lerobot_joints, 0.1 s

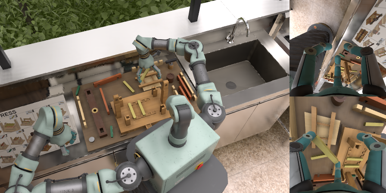R joints 95 35 -101 76 -121 117 34, 544 -267 142, -20 -11 -97, -83 55 11, 118, tips 0 -70 147, 54 31 148, -60 35 147. L joints 110 71 -79 127 -121 140 45, 333 342 306, 0 0 -100, 78 62 0, 36, tips 0 27 147, 22 -13 147, -22 -13 146. Torso joints 404. Base. Camera -245 350 1352, 46 -34 -82, -59 -81 0
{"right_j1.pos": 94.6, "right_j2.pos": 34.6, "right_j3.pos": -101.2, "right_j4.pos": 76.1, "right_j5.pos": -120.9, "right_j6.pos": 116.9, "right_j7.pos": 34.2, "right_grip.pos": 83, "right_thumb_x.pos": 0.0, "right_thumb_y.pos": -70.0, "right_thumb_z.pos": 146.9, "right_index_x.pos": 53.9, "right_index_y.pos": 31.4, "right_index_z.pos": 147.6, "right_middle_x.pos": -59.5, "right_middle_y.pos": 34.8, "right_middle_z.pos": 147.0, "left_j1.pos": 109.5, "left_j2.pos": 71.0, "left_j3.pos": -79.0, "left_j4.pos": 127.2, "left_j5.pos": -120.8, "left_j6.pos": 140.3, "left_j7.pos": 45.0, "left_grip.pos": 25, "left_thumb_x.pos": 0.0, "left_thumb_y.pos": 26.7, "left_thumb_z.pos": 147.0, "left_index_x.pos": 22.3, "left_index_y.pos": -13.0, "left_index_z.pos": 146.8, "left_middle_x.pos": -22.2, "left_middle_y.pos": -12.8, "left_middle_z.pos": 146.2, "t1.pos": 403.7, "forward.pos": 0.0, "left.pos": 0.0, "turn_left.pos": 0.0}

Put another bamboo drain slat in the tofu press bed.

{"right_j1.pos": 95.3, "right_j2.pos": 32.1, "right_j3.pos": -101.5, "right_j4.pos": 84.7, "right_j5.pos": -121.1, "right_j6.pos": 116.2, "right_j7.pos": 32.0, "right_grip.pos": 72, "right_thumb_x.pos": 0.0, "right_thumb_y.pos": -66.0, "right_thumb_z.pos": 148.0, "right_index_x.pos": 53.9, "right_index_y.pos": 31.5, "right_index_z.pos": 147.8, "right_middle_x.pos": -56.1, "right_middle_y.pos": 30.2, "right_middle_z.pos": 148.0, "left_j1.pos": 109.5, "left_j2.pos": 71.0, "left_j3.pos": -79.0, "left_j4.pos": 127.2, "left_j5.pos": -120.7, "left_j6.pos": 140.2, "left_j7.pos": 45.0, "left_grip.pos": 25, "left_thumb_x.pos": 0.0, "left_thumb_y.pos": 26.9, "left_thumb_z.pos": 147.0, "left_index_x.pos": 22.3, "left_index_y.pos": -12.9, "left_index_z.pos": 146.7, "left_middle_x.pos": -21.9, "left_middle_y.pos": -13.0, "left_middle_z.pos": 146.3, "t1.pos": 403.7, "forward.pos": 0.0, "left.pos": 0.0, "turn_left.pos": 0.0}
